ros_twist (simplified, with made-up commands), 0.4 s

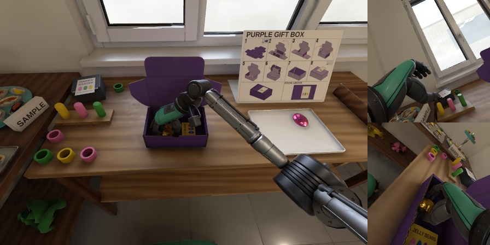R 507 30 31, 1 0 -100, 4 100 0, 42, tips 15 18 125, 24 74 125, 7 76 125, -10 43 56, -22 42 51. L 399 410 263, 80 -30 -52, -55 -1 -83, 55, tips 15 -12 124, 21 -82 126, 4 -82 126, -13 -83 121, -27 -85 109. Base. Head -3 40. Camera 152 -5 502, 66 -5 -75, -6 -100 1

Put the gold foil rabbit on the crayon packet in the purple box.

right_twist: {linear: {x: 0.000, y: 0.000, z: 0.000}, angular: {x: 0.00, y: 0.00, z: 0.00}}
right_gripper: {position: 0.052}
right_thumb: {thumb_x: -0.001, thumb_y: -0.012, thumb_z: 0.000}
right_index: {index_x: 0.000, index_y: 0.015, index_z: -0.001}
right_middle: {middle_x: 0.000, middle_y: 0.013, middle_z: 0.000}
right_ring: {ring_x: 0.000, ring_y: 0.000, ring_z: 0.000}
right_little: {little_x: 0.000, little_y: 0.000, little_z: 0.000}
left_twist: {linear: {x: 0.000, y: 0.000, z: 0.000}, angular: {x: 0.00, y: 0.00, z: 0.00}}
left_gripper: {position: 0.056}
left_thumb: {thumb_x: 0.000, thumb_y: 0.000, thumb_z: 0.000}
left_index: {index_x: 0.000, index_y: 0.000, index_z: 0.000}
left_middle: {middle_x: 0.000, middle_y: 0.000, middle_z: 0.000}
left_ring: {ring_x: 0.000, ring_y: 0.000, ring_z: 0.000}
left_little: {little_x: 0.000, little_y: 0.000, little_z: 0.000}
cmd_vel: {linear: {x: 0.000, y: 0.000}, angular: {z: 0.000}}
head: {pan: 0.00, tilt: 0.00}
